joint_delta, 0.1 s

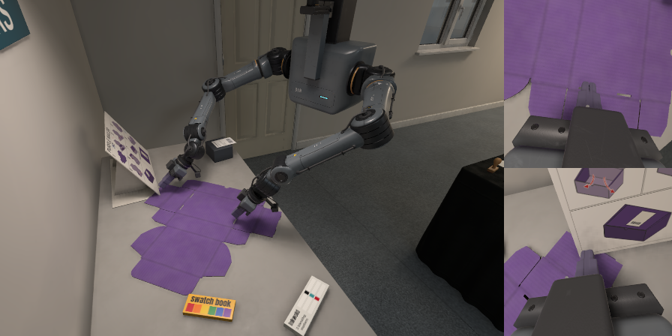R joints 64 37 -91 73 -26 -49 120, 700 -294 46, 70 -26 -67, -35 -94 0, 0. L joints 85 29 -121 84 -22 3 84, 584 65 48, 27 -51 -82, -89 -46 -1, 0. Torso joints 418. Base. Camera 1079 654 760, -58 -60 -55, -72 69 2

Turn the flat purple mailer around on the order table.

R495484488461528525481500 L482476502467506506494505 B500500500
